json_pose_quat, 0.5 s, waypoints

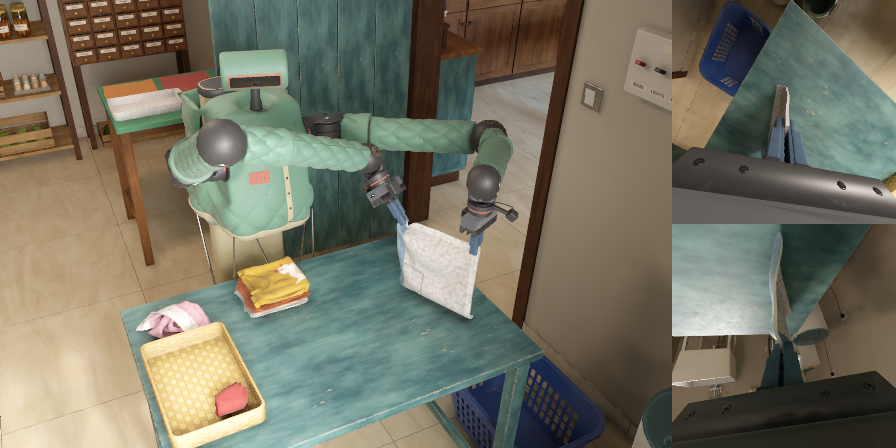R 592 222 248, 63 23 -74, -34 94 0, 3. L 816 303 252, 0 0 -100, 34 -94 0, 3. Base. Camera 1937 -736 1282, -74 40 -54, 48 87 -1
{"right": {"position": [0.592, 0.222, 0.248], "rotation": [0.352, -0.160, 0.920, 0.062], "gripper": 0.003}, "left": {"position": [0.816, 0.303, 0.252], "rotation": [0.000, -0.985, -0.171, 0.002], "gripper": 0.003}, "base": [0.000, 0.000, 0.000]}

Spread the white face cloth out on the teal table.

{"right": {"position": [0.607, 0.177, 0.206], "rotation": [0.351, -0.160, 0.921, 0.061], "gripper": 0.002}, "left": {"position": [0.831, 0.259, 0.211], "rotation": [0.000, -0.985, -0.171, 0.001], "gripper": 0.000}}
